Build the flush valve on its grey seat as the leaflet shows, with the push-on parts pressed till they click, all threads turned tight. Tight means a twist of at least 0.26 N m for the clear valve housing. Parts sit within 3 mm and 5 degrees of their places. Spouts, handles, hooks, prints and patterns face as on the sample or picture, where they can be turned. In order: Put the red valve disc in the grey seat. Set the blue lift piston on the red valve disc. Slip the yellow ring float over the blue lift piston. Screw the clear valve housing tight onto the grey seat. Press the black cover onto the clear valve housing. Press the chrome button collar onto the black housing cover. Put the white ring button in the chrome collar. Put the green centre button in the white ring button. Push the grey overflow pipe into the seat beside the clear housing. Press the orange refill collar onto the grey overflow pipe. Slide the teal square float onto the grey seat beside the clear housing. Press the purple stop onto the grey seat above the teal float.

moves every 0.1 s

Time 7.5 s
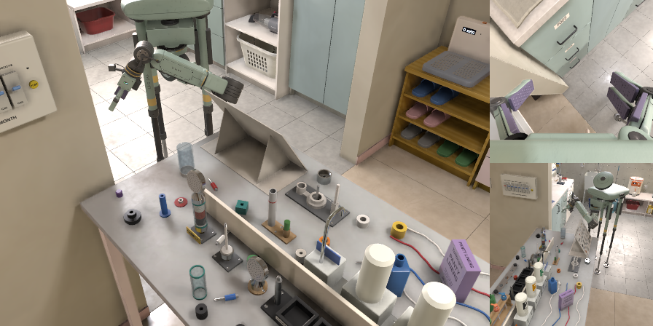C539 R371727617443582489501514599120e483723634

hold
R501494500
R502486500500499500500
R510475500500496501500
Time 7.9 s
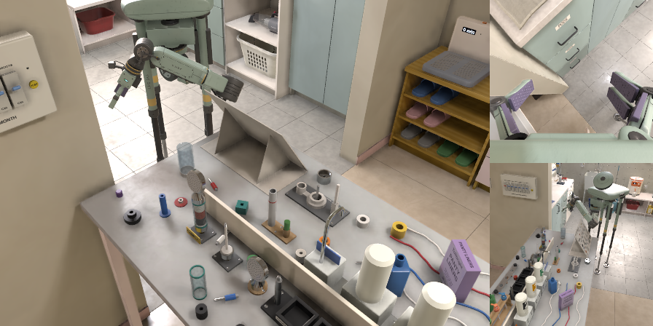C539 R372723617443582488499514599120e483721634

R522465499500492501500
R533462499500488502500
R540464499499486503500
R545469498499484503500
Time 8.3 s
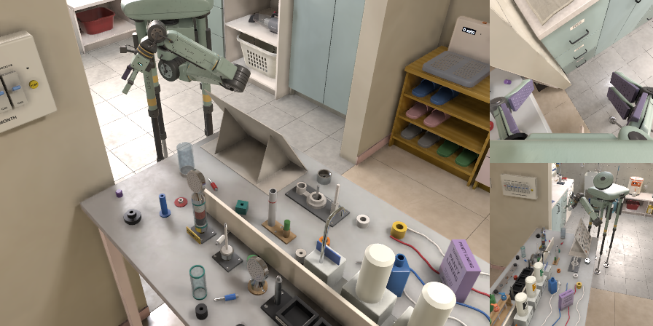C539 R385709616443580479483514598120e490715643

R547473498500483503500
R549476498500482503500
R549478497500482502500
R551480497499481502500
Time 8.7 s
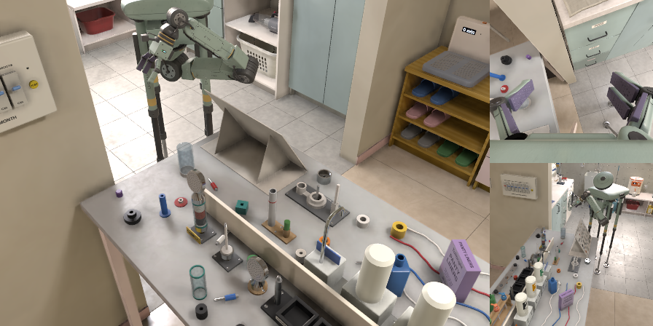C539 R409697615449577462454513588120e500713659

R552481498499481503500e514502534
R552483498500481503500
R552484497500481503500
R552485498499481503500
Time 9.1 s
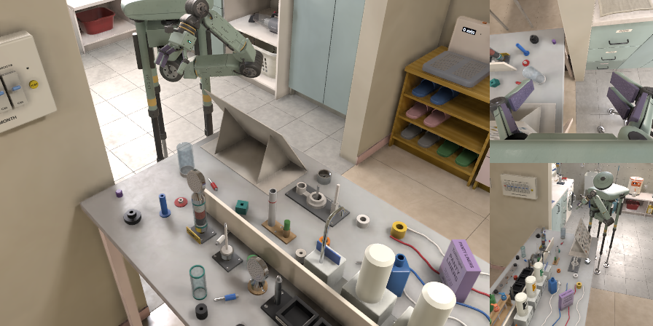C539 R432689614458574448431511571120e506714674

R553486498499481503500e508495543
R554487498500480503500e506491547
R553488498500480503500e503493538
R555488498499480503500e501496531
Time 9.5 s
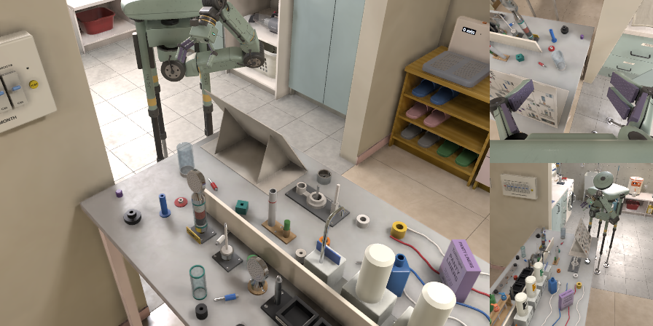C539 R455683613471572437412507548120e508712692

R554489498499481502500e500497525
R555490498499480503500e499497521
R554491498499480503500e499497518
R552494498500480503500
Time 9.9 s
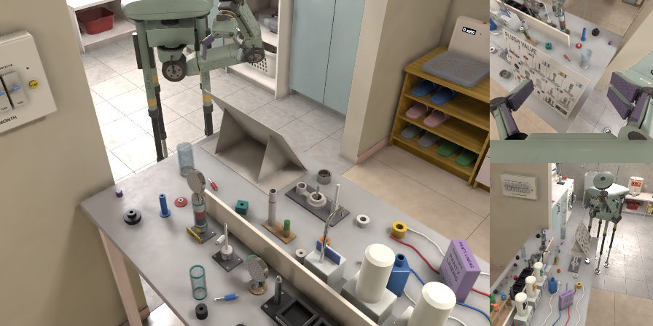C539 R480679612487570430402502520120e508711701

R546496499500483502500
R536498499499487501500
R523502499499491501500
R513503499500495500500
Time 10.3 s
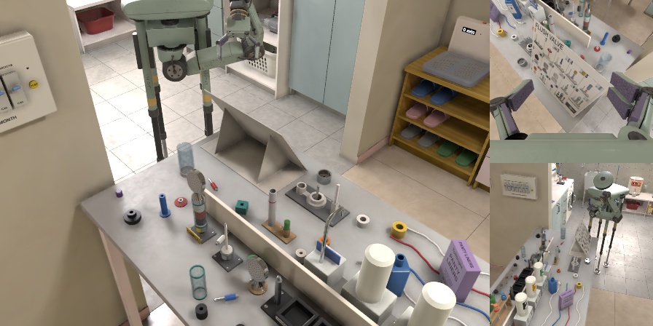C539 R493679612498569428400500503120e508710706

R504501499500498500500
hold
hold
hold
B502499495
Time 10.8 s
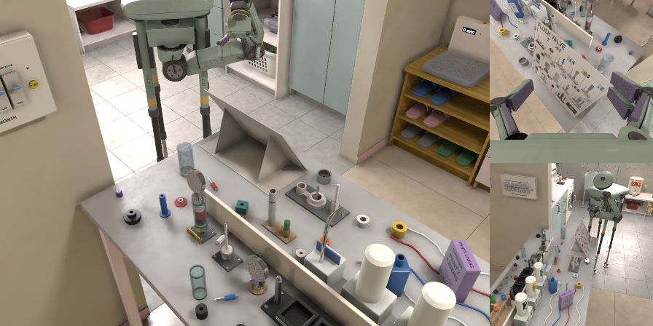C539 R494679612499570428400500501120e508710706

B506495482
B512491466
B517487452
B520484442
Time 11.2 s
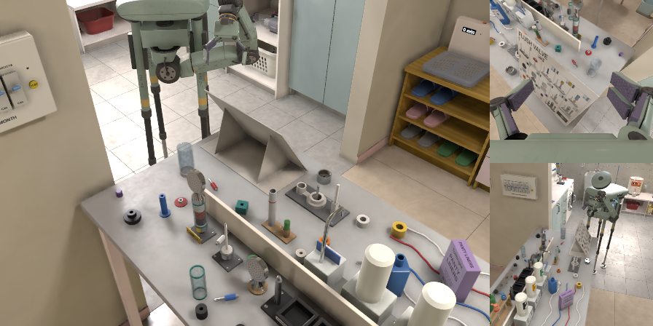C539 R477679600492569428401500511120e500710692

B521483438
B520483439
B519485444
B515488455
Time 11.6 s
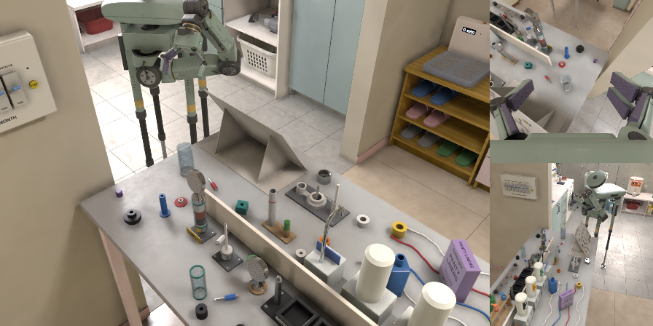C539 R441679580479570431404500529120e481710668

B510492471
B504496487
hold
hold
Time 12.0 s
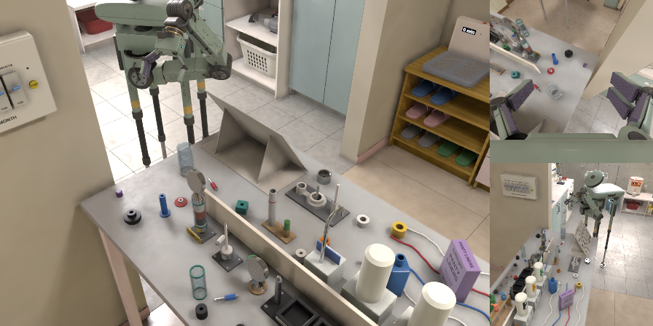C539 R430679576476570433406500534120e474710661

hold
hold
R501495496503497502460
R503491490507492506460
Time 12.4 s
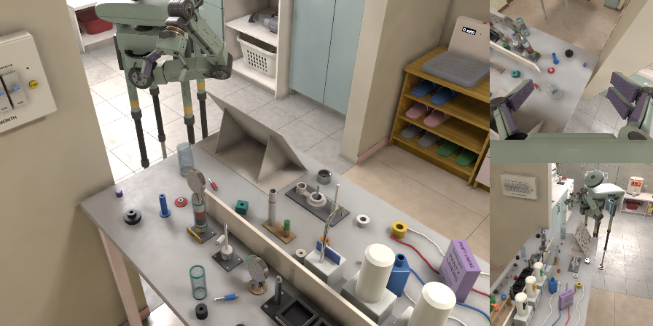C539 R430678576476570433405498532120e474709661

R504496479513483511460e490465500
R507504468518473515460e485459495
R509512464521468516460
R509519462521465517460
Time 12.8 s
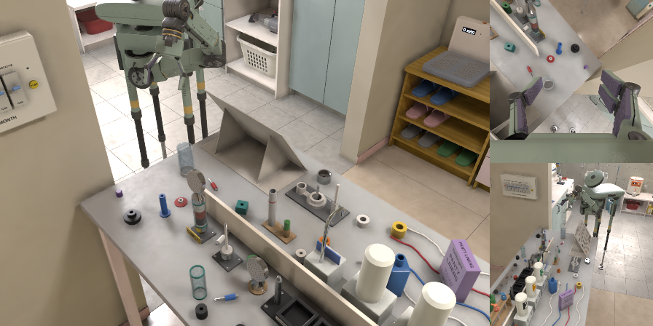C539 R433679564482582446403475494092e467693656

R510524461520462515460e478482466
R510528461520461512460e476489460
R509533460519460510465
R509537460518459508500
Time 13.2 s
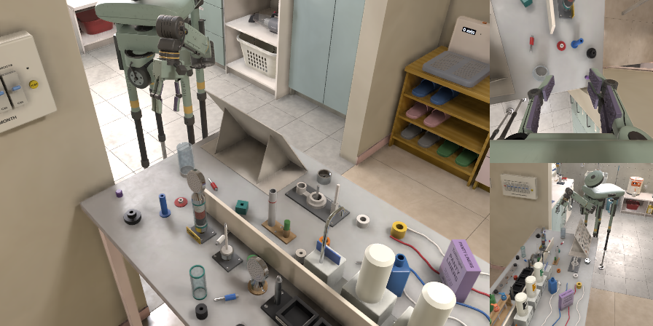C539 R437691547491593465431469435055e456687640

R509539463516460505500
R509542465515461503500
R508545467513463501500
R507546470511467499500
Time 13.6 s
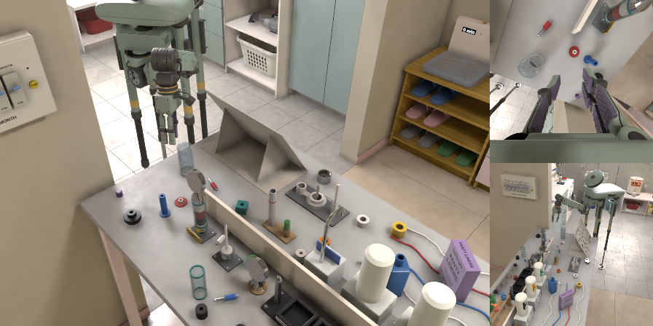C539 R440709531500599485481485403038e442689621

R506549473509470498500
R505551477507474497500
R504553481506479497500
R503554484505484497500
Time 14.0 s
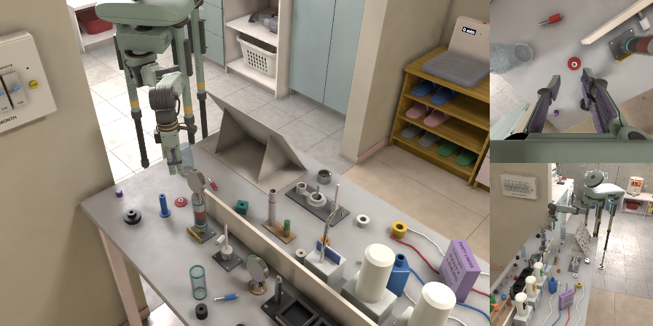C539 R443730521506600499520498402038e428698607

R502550488503489498500
R502545493501493498500
R501533497500496499500
R501520499
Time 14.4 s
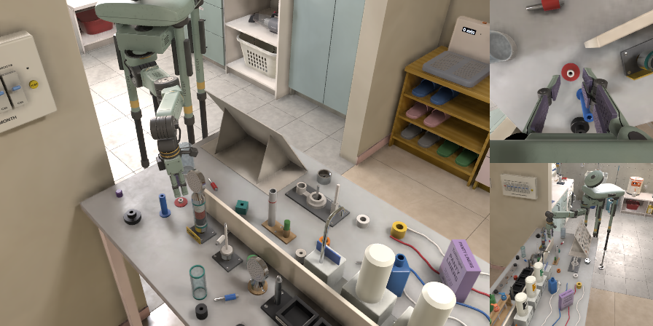C539 R443748518508600503532500405038e429707604

R500508499500500500500
R500502500
hold
hold
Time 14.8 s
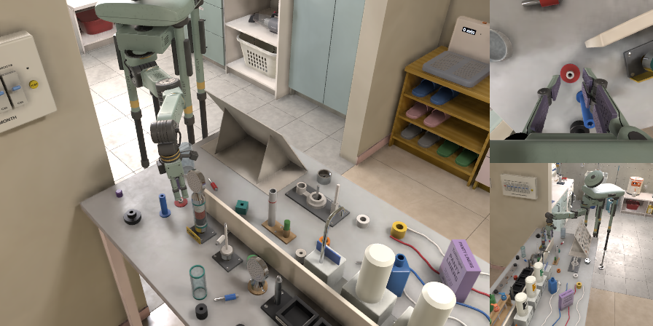C539 R443751518508600503532500405038e429708604

hold
hold
R499509501
R499517502
R500520501
